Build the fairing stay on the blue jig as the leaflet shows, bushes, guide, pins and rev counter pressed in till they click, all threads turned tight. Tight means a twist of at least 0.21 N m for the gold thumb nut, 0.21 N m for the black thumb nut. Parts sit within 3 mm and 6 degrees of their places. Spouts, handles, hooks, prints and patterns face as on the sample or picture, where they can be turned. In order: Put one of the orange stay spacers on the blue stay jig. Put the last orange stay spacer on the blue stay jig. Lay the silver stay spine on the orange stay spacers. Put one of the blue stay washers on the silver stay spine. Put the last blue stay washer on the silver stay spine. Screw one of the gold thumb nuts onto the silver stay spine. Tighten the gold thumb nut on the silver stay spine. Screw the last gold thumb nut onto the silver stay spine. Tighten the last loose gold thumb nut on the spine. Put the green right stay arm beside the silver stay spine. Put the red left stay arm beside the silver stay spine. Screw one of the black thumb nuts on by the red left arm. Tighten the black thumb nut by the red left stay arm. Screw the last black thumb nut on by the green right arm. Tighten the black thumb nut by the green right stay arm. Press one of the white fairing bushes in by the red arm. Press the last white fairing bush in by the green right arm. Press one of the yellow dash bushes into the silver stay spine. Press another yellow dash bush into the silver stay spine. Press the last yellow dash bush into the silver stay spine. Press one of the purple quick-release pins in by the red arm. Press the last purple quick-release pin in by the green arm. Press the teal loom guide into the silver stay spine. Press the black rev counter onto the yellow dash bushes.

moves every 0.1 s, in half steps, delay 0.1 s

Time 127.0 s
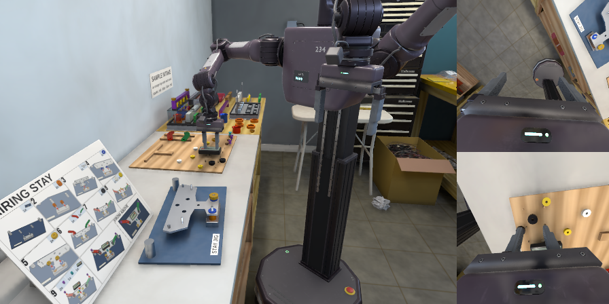C523 R479624557500600500401500517042e493525621 L563552404500600500432500574110e634473430

R499506606500474500500
R499504608500476502500
R499504608502476502500
R501504606502474500500e576488530
R504504604500474500500e573490523
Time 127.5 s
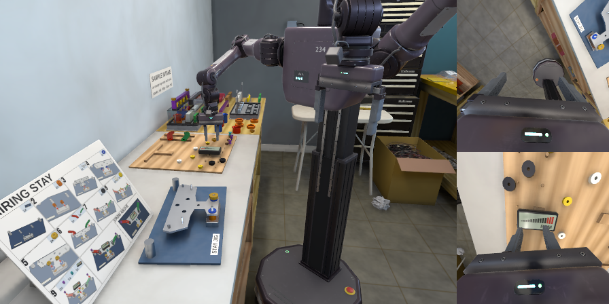C523 R478625586500600500400500493042e518522637 L563552404500600500432500574110e633473430

R503506606500474500500e560486515
R503508606500474500500e547482508
R504512604500476500500e539480507
R502516600502476502500e524486502
R503518586502480502500e512488500
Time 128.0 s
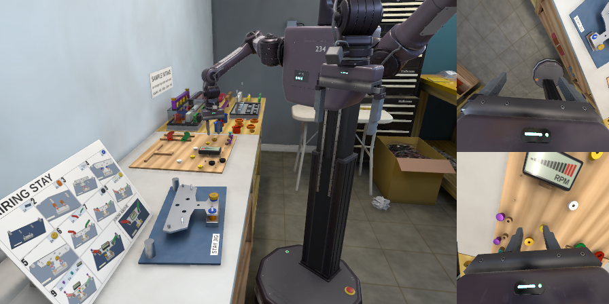C523 R479628615501600499405500470042e534518641 L563552404500600500432500574110e633473430

R504516570500484500500e504492499
R504510547500488500500e502498500
R503506529500492500500
R502502513
hold
